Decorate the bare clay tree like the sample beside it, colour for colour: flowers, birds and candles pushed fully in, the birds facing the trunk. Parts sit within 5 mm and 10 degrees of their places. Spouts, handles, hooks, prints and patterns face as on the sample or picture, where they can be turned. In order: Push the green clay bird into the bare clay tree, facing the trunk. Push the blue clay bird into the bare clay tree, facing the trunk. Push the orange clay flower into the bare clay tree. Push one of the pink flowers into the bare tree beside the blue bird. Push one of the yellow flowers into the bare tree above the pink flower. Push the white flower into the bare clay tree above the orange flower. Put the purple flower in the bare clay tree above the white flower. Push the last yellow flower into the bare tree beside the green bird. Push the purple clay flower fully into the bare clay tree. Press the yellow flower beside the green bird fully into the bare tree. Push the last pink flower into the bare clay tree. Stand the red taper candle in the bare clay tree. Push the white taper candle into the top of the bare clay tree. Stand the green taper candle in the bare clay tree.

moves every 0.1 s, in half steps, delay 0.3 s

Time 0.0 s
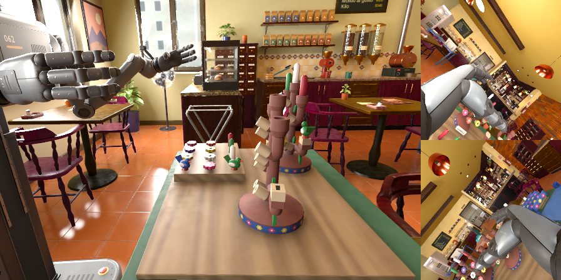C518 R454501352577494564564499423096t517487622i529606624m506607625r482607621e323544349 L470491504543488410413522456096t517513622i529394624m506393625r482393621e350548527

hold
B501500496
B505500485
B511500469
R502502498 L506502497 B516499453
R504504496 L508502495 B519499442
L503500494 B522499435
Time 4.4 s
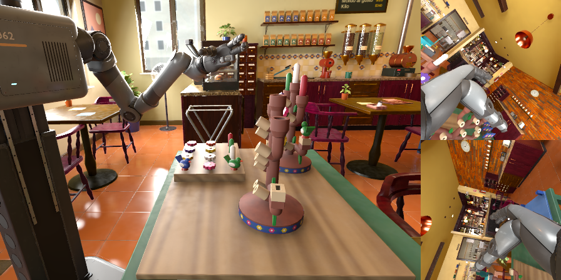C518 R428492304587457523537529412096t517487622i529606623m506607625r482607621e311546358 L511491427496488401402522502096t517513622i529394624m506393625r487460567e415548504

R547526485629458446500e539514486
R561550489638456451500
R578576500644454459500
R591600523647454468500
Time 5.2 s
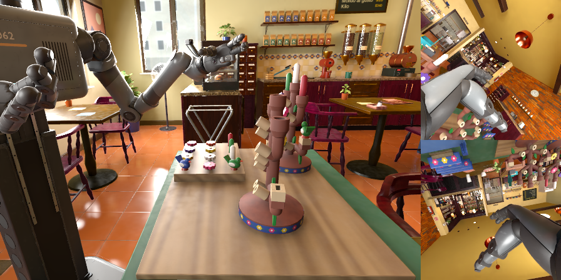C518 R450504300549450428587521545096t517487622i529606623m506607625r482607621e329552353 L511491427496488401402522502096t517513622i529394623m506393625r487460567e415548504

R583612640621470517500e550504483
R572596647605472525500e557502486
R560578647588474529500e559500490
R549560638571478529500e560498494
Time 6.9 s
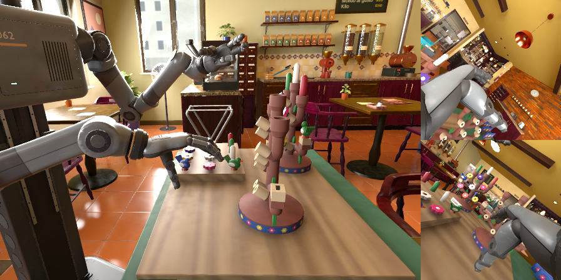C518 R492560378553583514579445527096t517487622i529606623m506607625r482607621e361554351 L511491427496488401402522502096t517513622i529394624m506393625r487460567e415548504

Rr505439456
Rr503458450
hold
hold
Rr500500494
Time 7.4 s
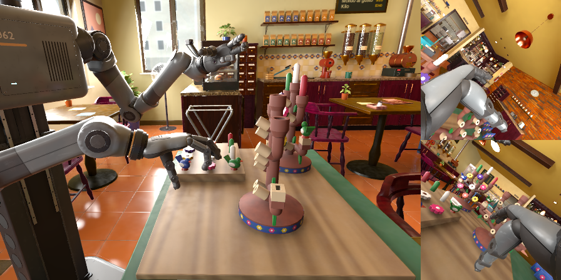C518 R492560378554583514579445527096t517487622i529606623m506607625r486554605e361554351 L511491427496488401402522502096t517513622i529394624m506393625r487460567e415548504

R502498504r500501496 L502500500502500498500t500496501i500503501m500504500
R512492517500498500500 L506500499511500493500i500504501m500505500
R524486534500494502500 L510500499519502488500t500496501m500505500
R538478556498492504500e556488500 L516500496524502483500t500495501i499506500m500505500
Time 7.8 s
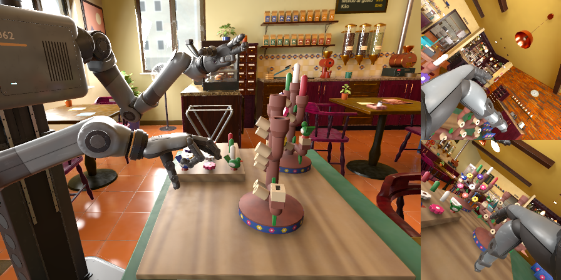C518 R492560378554583514579445527096t517487622i529606623m506607625r487539570e361554351 L511491427496488401402522502096t517513622i529394624m506393625r487460567e415548504

R550472573498490504500e576478492 L518500496528502481500t500492501i499506500m500505500
R557472580500488504500e585468485 L518500496530502481500m500505500
R557474582500488504500e592454480 L518500496530502483500t500495500i500505500m500505500
R557478584500488504500e594444480 L515498494530502481500t500497500i499505500m500505500
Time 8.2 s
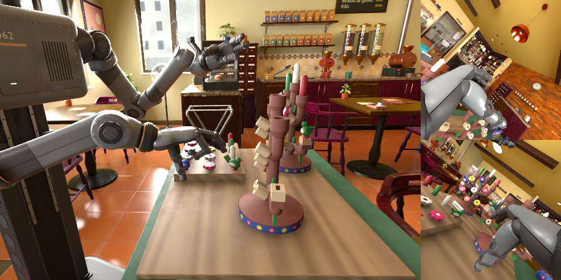C518 R497557385552584516579446530096t517487622i529606623m506607625r487540567e369552352 L513491427494501400405530506093t517508623i529399625m506399625r487460567e420545507

R559482584500488504500e595434488 L515498494530502481500t500496500i499505500m500505500
R559486586500488504500e590438511 L515496494530502481500t500496500i499505500m500505500
R559492586500488504500 L516496496530502481500t500496500i499505500m500505500
R560500588500486504500 L516498496528502481500t500496500i499505500m500505500
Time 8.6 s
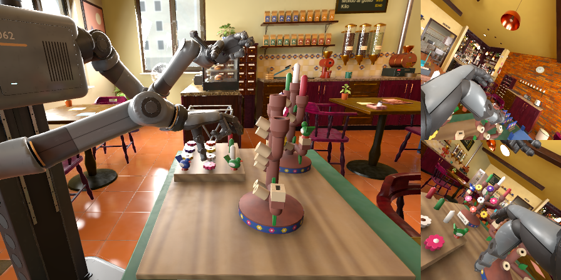C518 R507552402548586519578449536096t517487622i529606623m506607625r487540567e389543348 L516492426494522403409539514080t517501624i528406625m506404625r487460567e428538511

R555508587500486504500 L514500497528502481500t500496500i500505500m500505500
R551524579500488504500e561436564 L512504495530502481500t500496500i500505500m500505500
R541538566500490504500e554430557 L508508495530502481500t500496500i500505500m500505500
R526540537500492502500e536446540 L508510495528502481500t499496500i500505500m500505500
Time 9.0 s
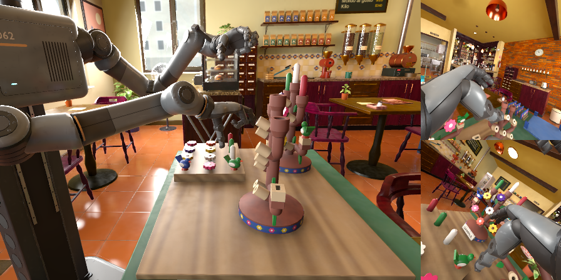C518 R522551423542588524575452545096t517487622i529606623m506607625r487540567e407530355 L520492425498547412417548527068t517496624i527413625m506411625r487460567e436531514

R512532515502496502500e518468522 L507510493528502479500t499496500i500505500m500505500
R504518502e509484507 L505512491530502479500t500496500i500505500m500505500
R500506498e504494502 L503512494530502481500t500496500i500505500m500505500
L505510493530502481500t500496500i500505500m500505500
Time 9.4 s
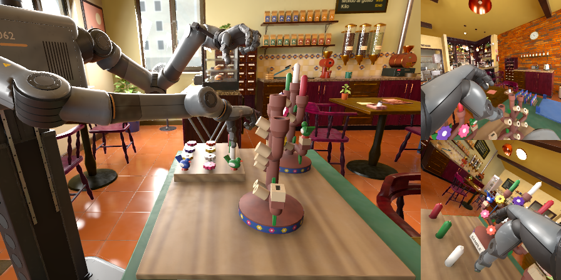C518 R531558438537589526573455551096t517487622i529606623m506607625r487540567e419516368 L523494425505565424425552540057t517492624i527419625m506417625r487460567e440524516

L505510493528502481500t500496500i500505500m500505500
L504510496522502484500t500496500i500505500m500505500
L504508496517502488500t500496500i500505500m500505500
L504504498509500493500t500495500i500505500m500505500
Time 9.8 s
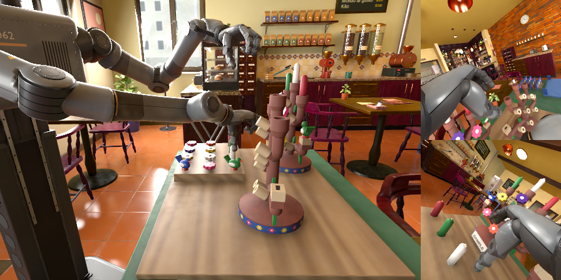C518 R531560438536589527573455551096t517487622i529606623m506607625r487540567e420514369 L525497424515579441434552554047t517487624i526424625m506423625r487460567e444518518

L502504500t500495500i500505500m500505500
L500502500500500500500t500495500i500505500m500505500
Lt500495500i500505500m500505500
Lt500495500i500505500m500505500
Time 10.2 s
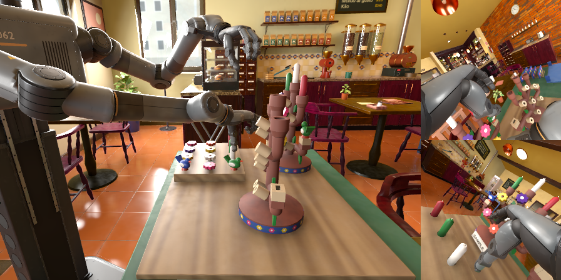C518 R531560438536589527573455551096t517487622i529606623m506607625r487540567e420514369 L526499424522585452439550561036t517483624i526430625m506429625r487460567e446515518

Lt500495500i500505500m500505500
Lt500494500i500505500m500505500
R500500500 Lt500494500i500505500m500505500
Lt500494500i500505500m500505500
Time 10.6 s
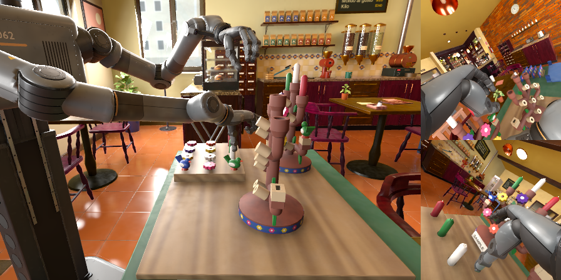C518 R531560438536589527573455551096t517487622i529606623m506607625r487540567e420514369 L526500424522585452439550561026t517478624i525436625m506434625r487460567e446515518

Lt500494500i499505500m500505500
Lt500494500i499506500m500505500
Lt500494500m500505500
Lt500494500i500504500m500505500
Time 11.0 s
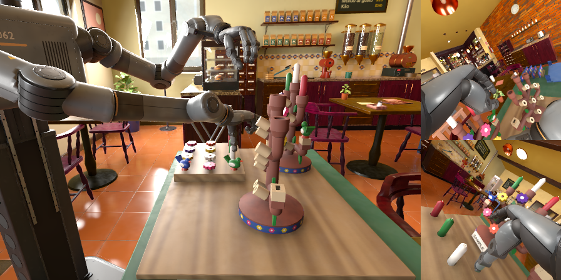C518 R531560438536589527573455551096t517487622i529606623m506607625r487540567e420514369 L526500424522585452439550561012t517470624i524442625m506441625r487460567e446515518

R500508500 Lt500494500
R502522500e501496510 Lt500494500
R502532498e503494512 Lt501491497i500505498m500504498r500500499
R500532498e501496512 Lt501486495i499507497m500506497r500500497
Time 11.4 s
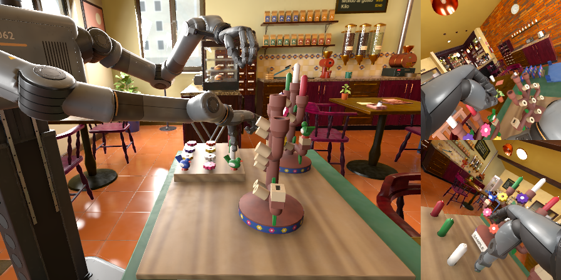C518 R531560438536589527573455551096t517487622i529606623m506607625r487540567e420514369 L526500424522585452439550561000t517463624i524448625m506447625r487460567e446515518

R492526499e496506502 Lt501489495i500506497m500505497
R480516498e490520481 Lt502488495i499507497m500505497r500500497
R473508493e486526465 Lt501495498i500504498m500501499r500500497
R472502487e485522457 Lt500498499i500502499m500500501r500500497
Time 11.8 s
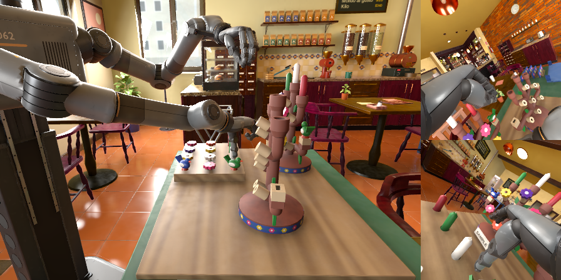C518 R531566438536589527573455551096t517487622i529606623m506607625r487540567e420513371 L526500424522585452439550561000t517459623i524449625m506450624r487460566e446515518

R474500483e485516457 Lr500500497
R478498480e486512459 Lr500499498
R483500476 Lm500501499
R489500473 Lr500499500
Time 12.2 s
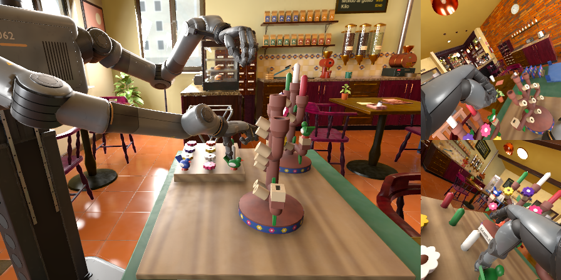C518 R526569436536589527573455551096t517487622i529606623m506607625r487540567e417518365 L526500424522585452439550561000t516459623i524448625m506450624r487460562e446515518

R495500470
R501502470500498500500 Lr500500501
R507502471
R512502479
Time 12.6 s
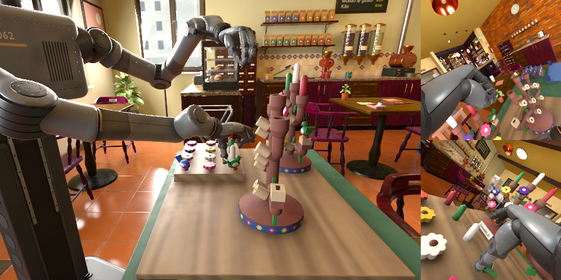C518 R523568431536589527573455551096t517487622i529606623m506607625r487540567e415520357 L526500424522585452439550561000t516459623i524448625m506450624r487459560e446515518

R510498485
R504492496
R498482500
R496466502
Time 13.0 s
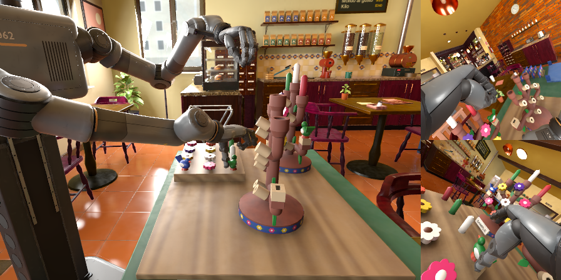C518 R524569425536589528573455551096t517487622i529606623m506607625r487540567e415518353 L526500424522585452439550561000t516459623i524448625m506450624r487459561e446515518

R498458500
R500458500
R500470500500502500500
R500484500
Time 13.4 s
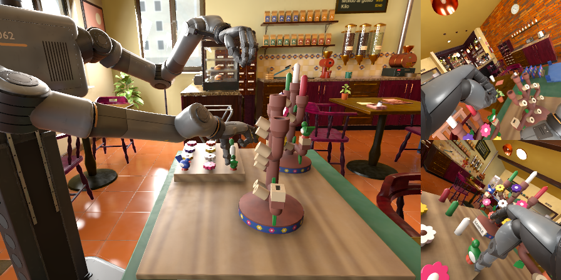C518 R524565425536589528573455551096t517487622i529606623m506607625r487540567e416515351 L526500424522585452439550561000t516459623i524448625m506450624r487459561e446515518

hold
R500498500
hold
hold
